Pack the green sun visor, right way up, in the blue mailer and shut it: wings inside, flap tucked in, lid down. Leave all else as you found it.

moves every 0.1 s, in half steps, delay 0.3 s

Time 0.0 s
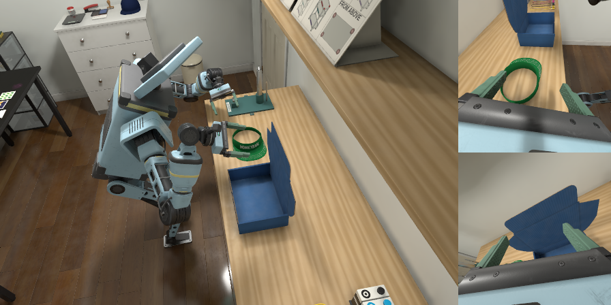C544 R499688458590539517507525404110e427732416 L474737573527553419404525484110e414758654

hold
R500494500 L500494500e500490506
R498480501e494478496 L500480500e498468516
R497462499e491462495 L500462500e498446520
R497450499499500498500e491448493 L500450500e500436520
R500448500e492444492 L500448500e500436515
R500452500e493446494 L500452500501500497500e498440512
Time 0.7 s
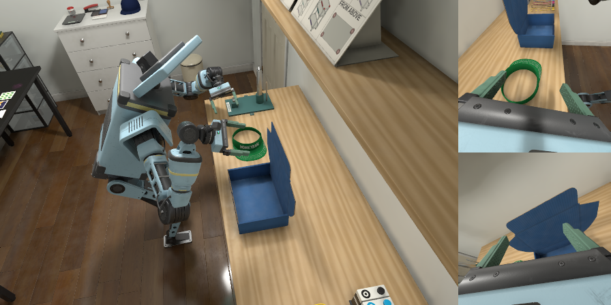C544 R499682458590539517507525404110e426727415 L474731573527553420404525484110e414751656

R500456500e494452496 L500456500e496446510
R500462500e495458498 L500462500500500500500e495450509
R502470499e494464500 L501470502499500503500e490452508
R503486501501500502500e494480502 L500486500e486464508
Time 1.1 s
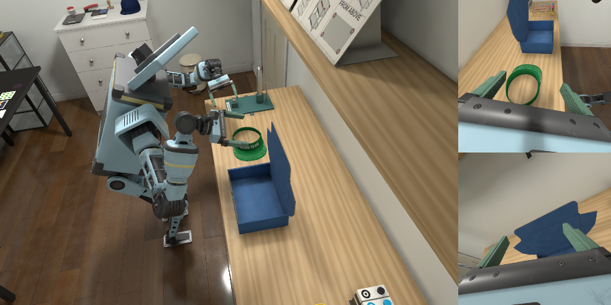C544 R498672458591539517508525404110e424715414 L474721573528553420405526484110e414738659

R503498501 L500498500
hold
R500500500
hold
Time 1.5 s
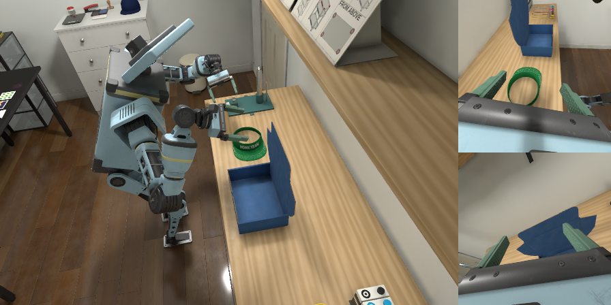C544 R499668458590540517507526404110e423710414 L474717573527553419404525484110e412730661

hold
hold
B500497500
B499494499
B498491499
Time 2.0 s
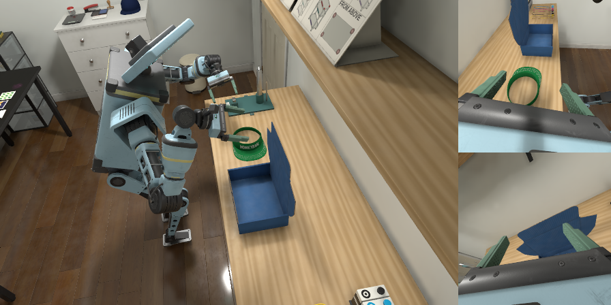C544 R499669458590539517507526404110e423710414 L474717573527553420404525484110e412730661

B498488499
B498485499
B498482498
B497480498
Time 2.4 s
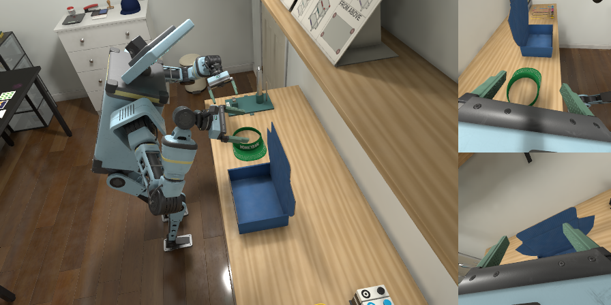C544 R499668455590539517507525404110e423710410 L475717569527553419404525484110e412730657

B496477497
B496475497
B496472497
B496470497
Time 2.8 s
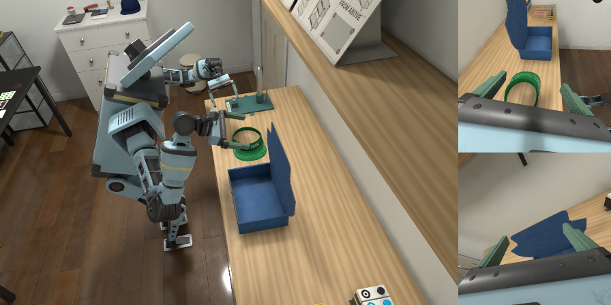C544 R499668445590539517507525404110e423710401 L476717560526553419404525485110e414730648

B495469497
B495467497
B495465496
B495464496
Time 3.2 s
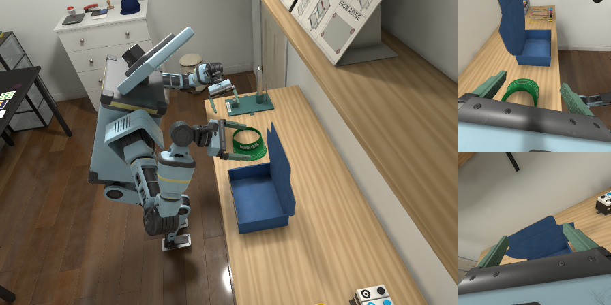C544 R500668432591539516506526403110e423710387 L477717548526553419404525486110e416730634

B494463496
B494462496
B494462496
B494461496
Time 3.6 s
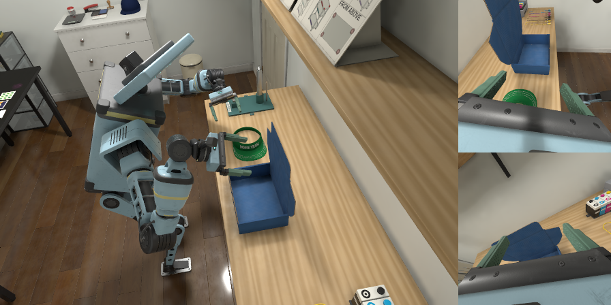C544 R500668413591540515504525403110e423710371 L479717528525553419404525487110e419730618

B494461496
B495461496
B495461496
B494462496
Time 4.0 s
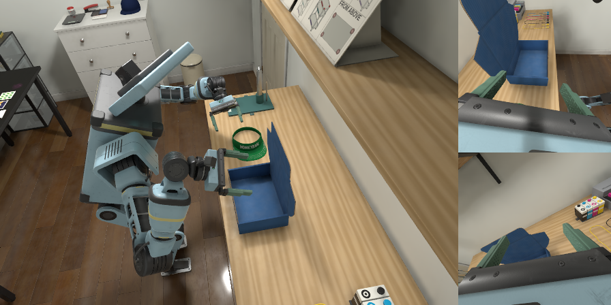C544 R499668396591539514503525403110e422710353 L480717512524553418404525488110e421730600

B494463496
B494464496
B495465496
B495466496
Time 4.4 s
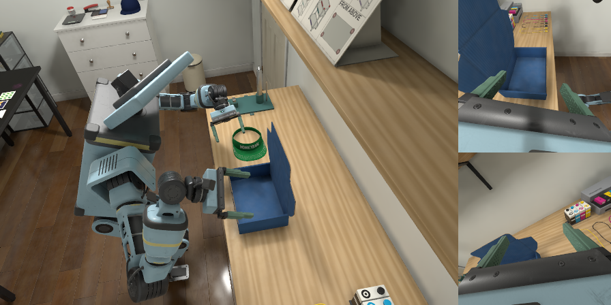C544 R499669377591540513502526403110e421710335 L481717493523553418404525489110e423730582

B495468497
B496470497
B496473497
B496475497
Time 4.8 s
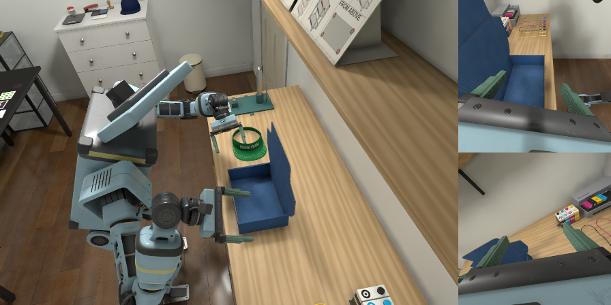C544 R499669359591539511501526403110e420710319 L482717475522553418404525490110e425730566

B497477498
B497479498
B497482498
B498485498
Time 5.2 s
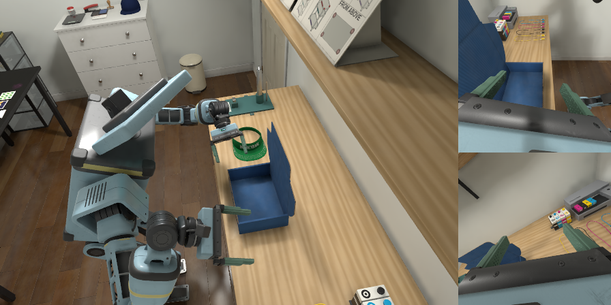C544 R498668346591539511500526403110e419710307 L482717462521553418404525491110e427730554

B498488499
B498490499
B499493499
hold
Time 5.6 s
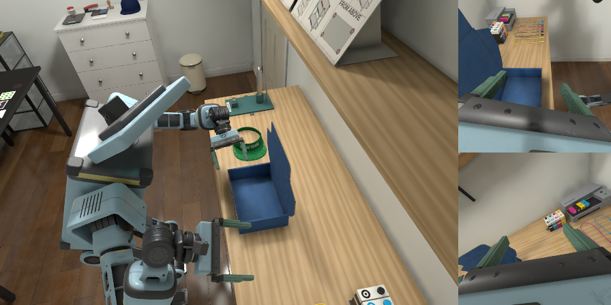C544 R498668339591539510500526403110e419710300 L483717455521553418403525492110e427730547

hold
hold
hold
hold
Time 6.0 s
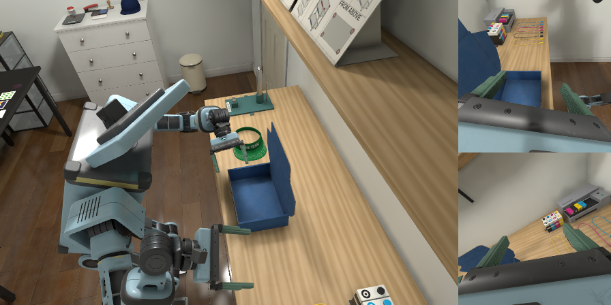C544 R498668336591539510500526403110e419710298 L483717453520553418403525492110e427730545

E502499
E518492
E546478
E580461
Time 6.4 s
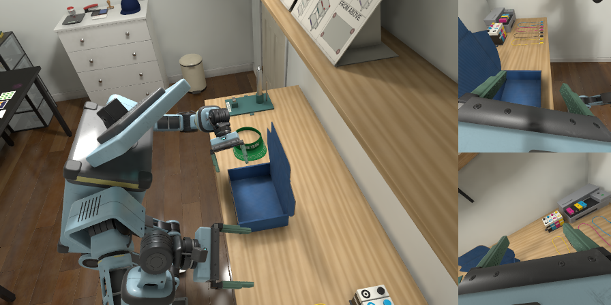C544 R498668336591539510500526403110e419710298 L483717453520553418403525492110e427730545

E608448
E623441
E622441
E603450
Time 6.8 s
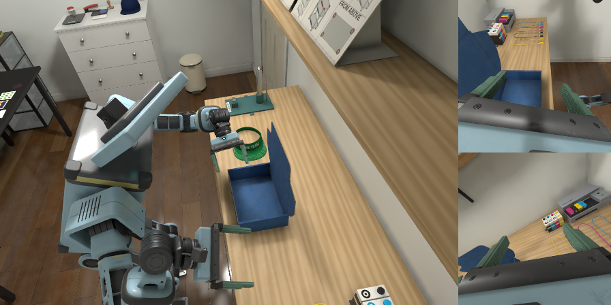C544 R498668336591539510500526403110e419710298 L483717453520553418403525492110e427730545

E570466
hold
hold
hold
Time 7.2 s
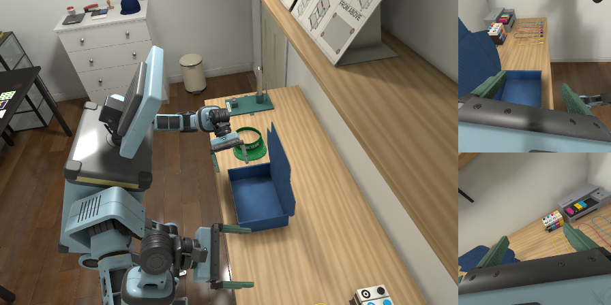C544 R498668337591539510500526403110e419710298 L483717453520553418403525492110e427730545

hold
hold
hold
L501500503499500502460
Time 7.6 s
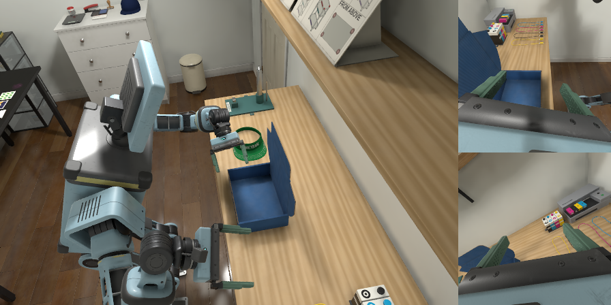C544 R498668337591539510500526403110e419710298 L483717453520553418403525492110e427730545

L504502518501494509460
L508508540504488520460
L516516573504478537460
L524524599508466551472
L528532613513454555500
L530536613516448552500
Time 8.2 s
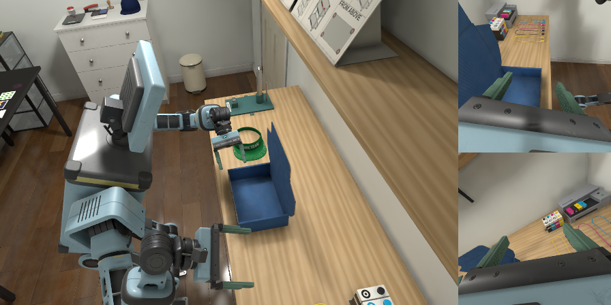C544 R498668336591539510500526403110e419710298 L484719459520556420402514486073e426728549

L529540615520442547500
L528542617523438539500
L526540623523434531500
L525540627523430525500
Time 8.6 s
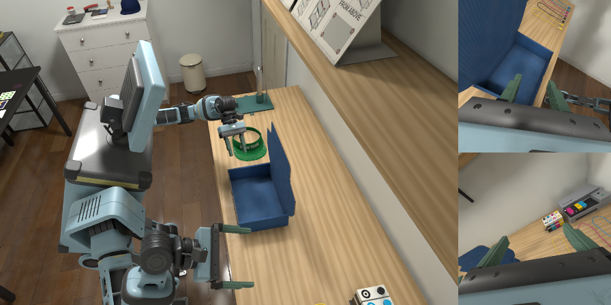C544 R498668337591539510500526403110e419710298 L490726483520572433415479452052e421721558

L520542629523428518500
L518544628523428512500
L516550617521428505500
L515554600517432499500
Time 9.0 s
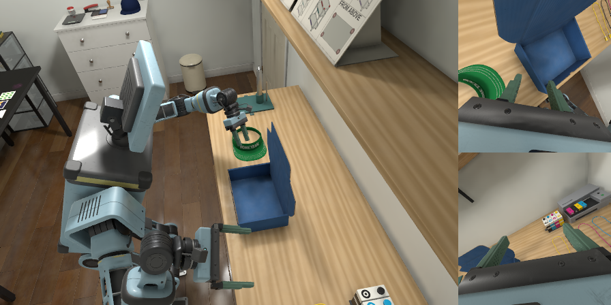C544 R498668337591539510500526403110e419710298 L496736514531588464462477410052e415716565

L511548563512450496500
L508536528508468494500
L506518508
L503506499501496498500
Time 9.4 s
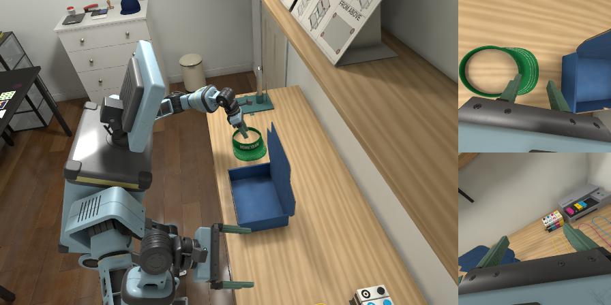C544 R498668337591539510500526403110e419710298 L499746535540591491505488401052e408717568

hold
hold
L497524501
L496552501
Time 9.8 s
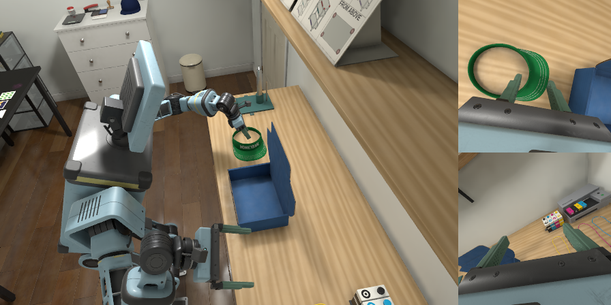C544 R498668337591539510500526403110e419710298 L500749536542590498515490402052e408718568

L496570501499500502500
L497572501
L506568500
L515560499500500500474
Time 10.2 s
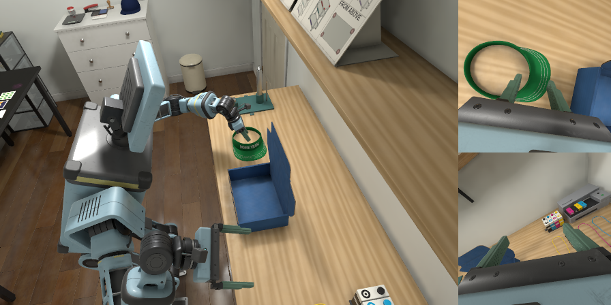C544 R498668337591539510500526403110e419710298 L499758537542591497515490402052e406721568

L517550499
L515538499
L508520501
hold
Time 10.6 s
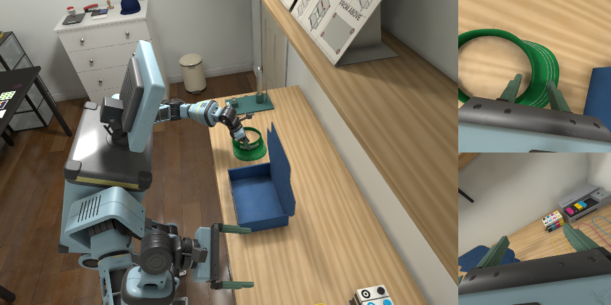C544 R498668337591539510500526403110e419710298 L501772536542591497515490402035e406726565

L500500500
L500498500500500500481
hold
hold
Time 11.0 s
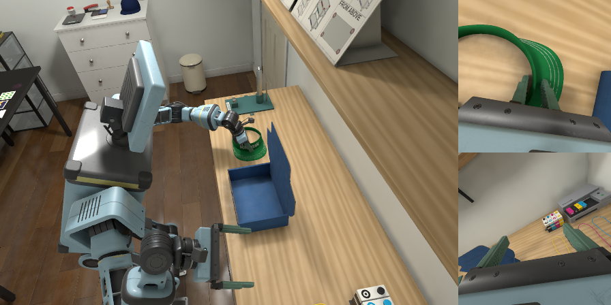C544 R498668337591539510500526403110e419710298 L502775536542591497515490402026e407727564

hold
hold
hold
L492474493
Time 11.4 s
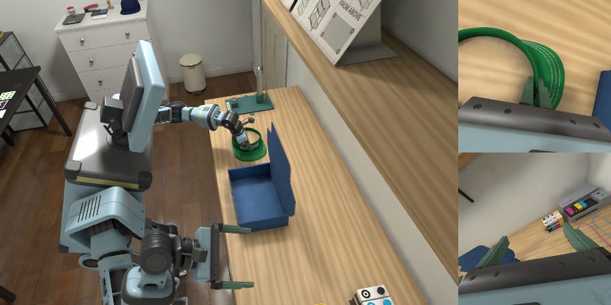C544 R498668337591539510500526403110e419710298 L502774536542591497515490402007e407727564

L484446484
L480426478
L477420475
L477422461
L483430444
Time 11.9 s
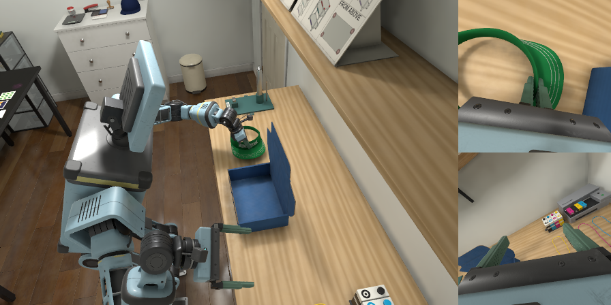C544 R498668337591539510500526403110e419710298 L499764534542591497515490402007e407724566

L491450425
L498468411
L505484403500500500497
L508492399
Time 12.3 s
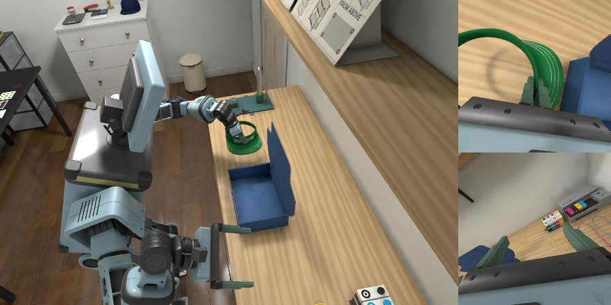C544 R498668337591539510500526403110e419710298 L496750522542591497515490402004e412721565

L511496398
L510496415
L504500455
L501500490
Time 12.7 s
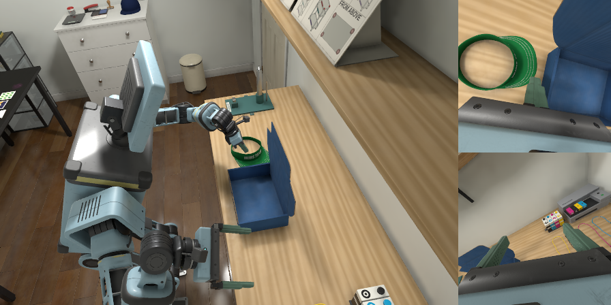C544 R498668337591539510499525403110e419710298 L497747500542591498515490402000e424725553

hold
L502502507500498500540
L506512525500490500540
L513524549500482500540
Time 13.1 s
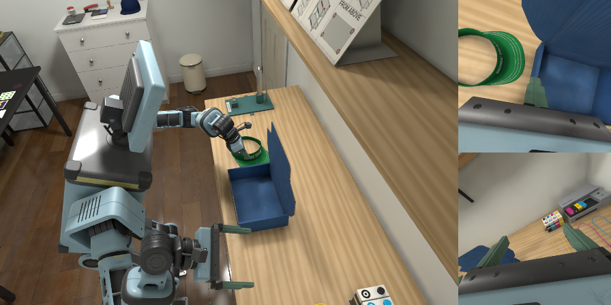C544 R498668337591539510500525403110e419710298 L498747495542591498515490402000e428725549

L517532563500476500533
L517534569500474500500
L516534571499474502500
L518536565500474500500
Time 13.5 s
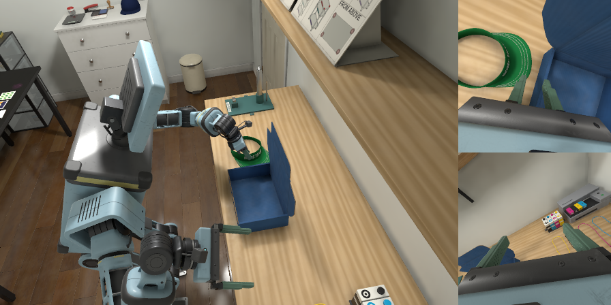C544 R498668337591539510500526403110e419710298 L501753505542591504530491405052e424726552

L513548551500480500500
L508556532500488500500
L509558518500494500500
L514554509500498500474
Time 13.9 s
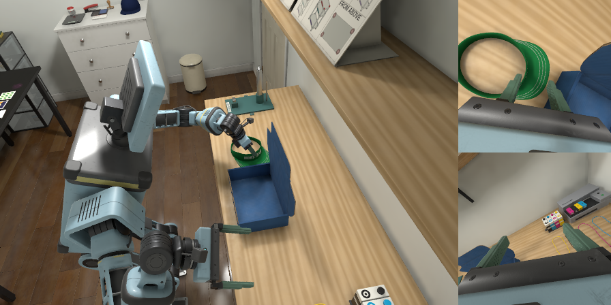C544 R498668337591539510500526403110e419710298 L504762518540591510545490411052e420728554

L516548503
L516538503
L509520503
hold
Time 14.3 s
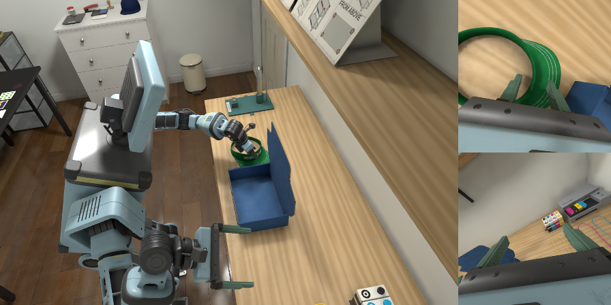C544 R498668337591539510500526403110e419710298 L507773520539591511546490412030e419732552

hold
L500500500500500500481
L500500500
hold
hold
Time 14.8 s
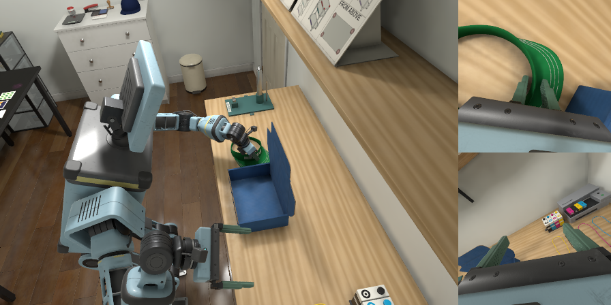C544 R498668337591539510500526403110e419710298 L508775520540591511546490412024e419732552

hold
hold
L486474497500510500500
L470448496500520500500
L460428499501526498500
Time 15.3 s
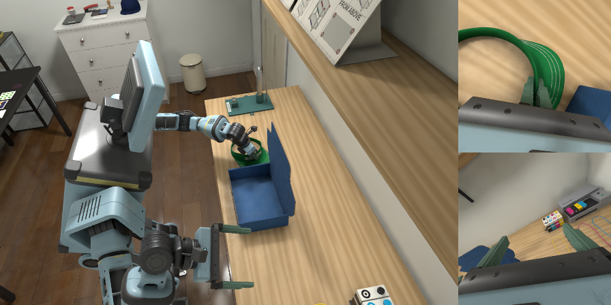C544 R498668337591539510500526403110e419710298 L508775520540591511546490412007e419732552

L455422496500528500500
L456418487500530500500
L460422474500528500500
L479448442501518503500
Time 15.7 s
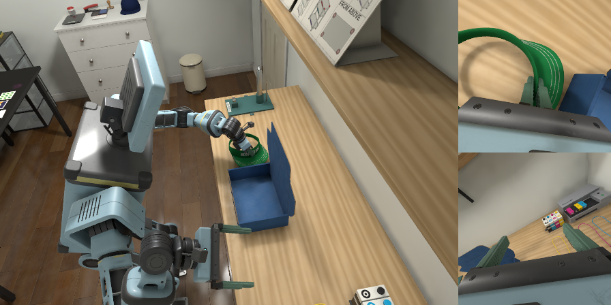C544 R498668337591539510500526403110e419710298 L501763520541591505532490406007e415727559

L502472412499508502500
L513486397500504500500
L516492396
L518494396
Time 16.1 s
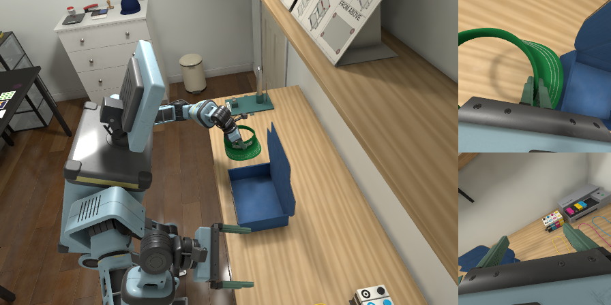C544 R498668337591539510500525403110e419710298 L495749507541591498516490402007e419724558

L518494396
L518496396e556494428
L518498396e556476434
L519500399e551476430
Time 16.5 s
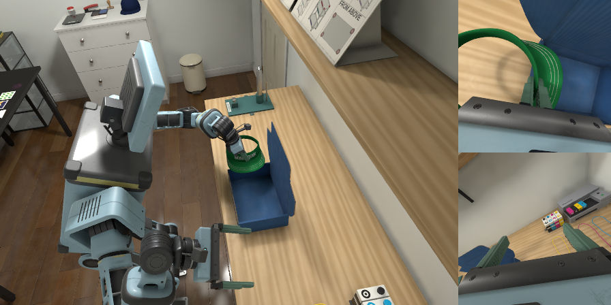C544 R498668337591539510499525403110e419710298 L499747485541591498516491402007e433726542

L521500399
L521502399
L520504401e534480418
L518504415e530468436
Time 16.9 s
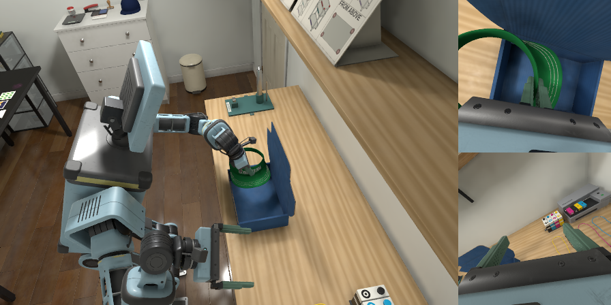C544 R498668337591539510499525403110e419710298 L503747465541591498516491402006e444722526

L513502435
L508502465
hold
hold
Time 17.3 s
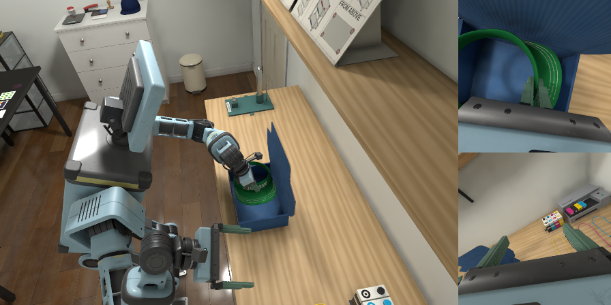C544 R498669336591540510499526403110e419710298 L507748444541591498516491402006e450717511

hold
L501522504
L502548507499500502500
L504566506
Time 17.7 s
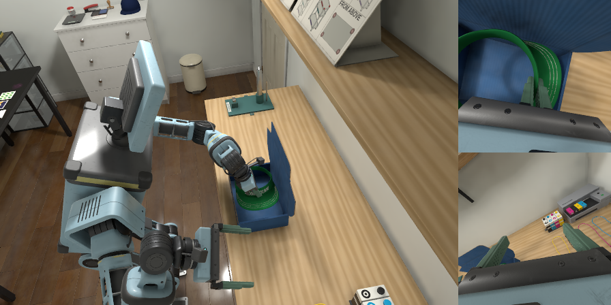C544 R498668337591539510500525403110e419710298 L508748442541591498516490402006e450717510

L503572503
L501572503
L501566503
L500552500
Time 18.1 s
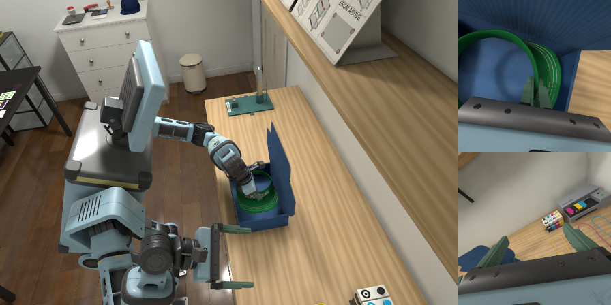C544 R498668337591539510500526403110e419710298 L508761443541591497516490402006e448723510

L500538500500500500528
L498520499
L500506500
hold
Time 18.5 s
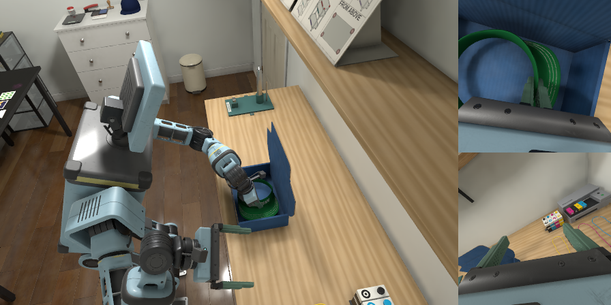C544 R498668337591539510500526403110e419710298 L508772444541591497516490402006e445728510

hold
hold
R510508514502494501460 L490468499500502500500
R522520535503484503460 L482436498500506500500
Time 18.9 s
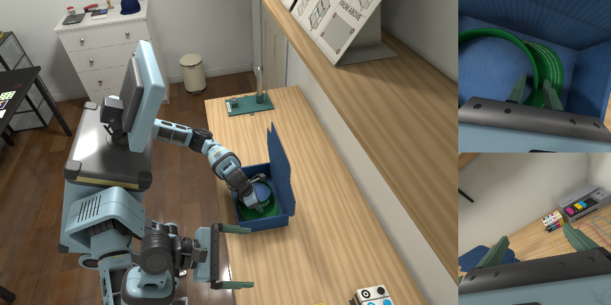C544 R498668337591539510500526403110e419710298 L508774444541591498516490402034e445728510

R537534561503470505460 L478412509502514501497
R551542580503458505460 L474404527504522501500
R554538584499452504460 L480410552505528504500
R549532575491450503465e522468499 L489426572507534504500
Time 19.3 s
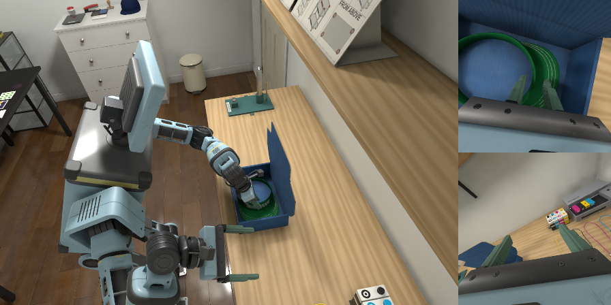C544 R502673344588541522511527404081e419710299 L505762444541591496510491401031e446724513

R542524565485456501500e534468505 L495438585507538504500
R537520554480462502500e554488520 L495442589506538506500
R535520552474464502500e574504537 L496442587504538506500
R538526557468462502500 L495448583505536504500
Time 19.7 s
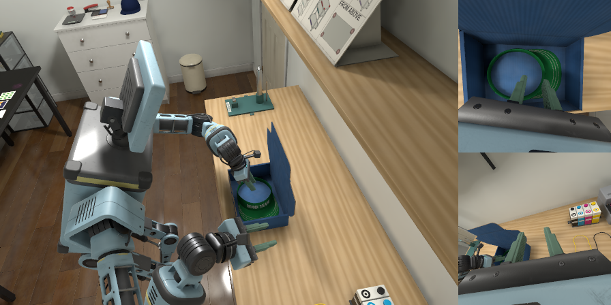C544 R514681362573547549545521413032e424704299 L502743461536593489482496402031e446716528

R540530564463460504500 L495450583505536504500
R544538576458458507500 L497444590507538504500
R551548589451454509500 L501438597507544504500
R552558597447448512500 L507436597509550505500
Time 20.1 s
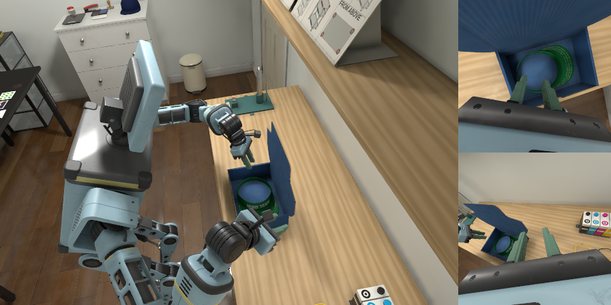C544 R521686373558560555566505425032e443705309 L501733477530594484459498409031e441708543

R547560598449446514500 L515436594509552505500
R542560590453446516500 L526442578509554505500
R536556582456444517500 L539452561509556505500
R525548570460444518500e545442616 L553462543509554505500e530438468
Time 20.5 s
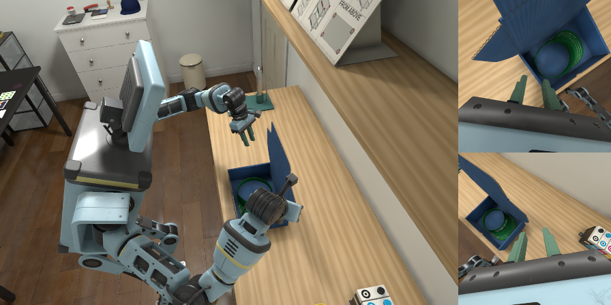C544 R532698393532583546590489457032e465699333 L502719498521596481430501429031e436698552

R515540556465446518500e530434605 L562472529509552505500
R509526537475458513500 L563482513509548503500
R506514521483472507500 L558500496508542503500
R502508507491486503500 L539506492506528500500
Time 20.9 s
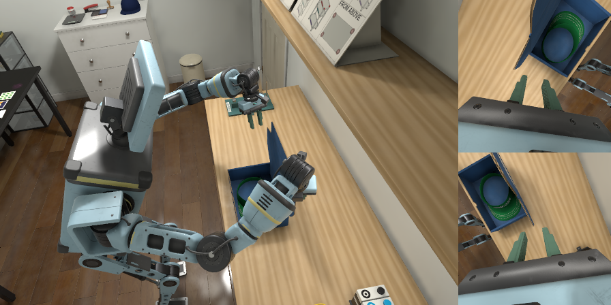C544 R537708409504597525600496501032e475686358 L513710509508598480407500463031e442686545

R501504503497496501500
R500502500 L502502501
R500500500500500500500
R500500500
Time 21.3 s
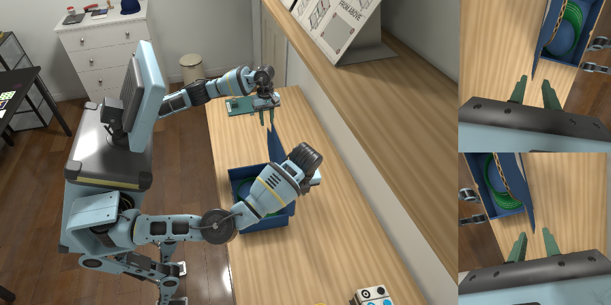C544 R538710411497599517599500515032e476682367 L521710508503598483401500483031e449681534

hold
hold
R496514501 L501514498
R492528504500498500500 L501528496
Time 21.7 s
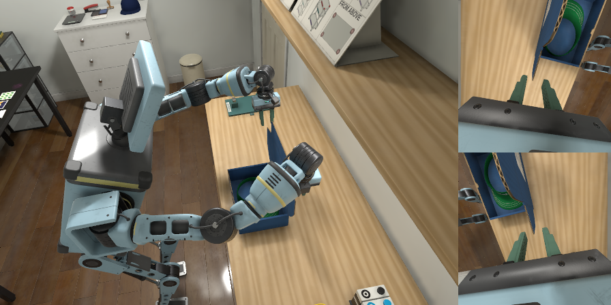C544 R538710411497599517599501515032e476682367 L521711508503598483401500483031e448681534

R494536504 L502536494
R494534506503498499500 L502536494
R496536505 L499534496500502500500
R499534504500498500490 L499532496500502500491
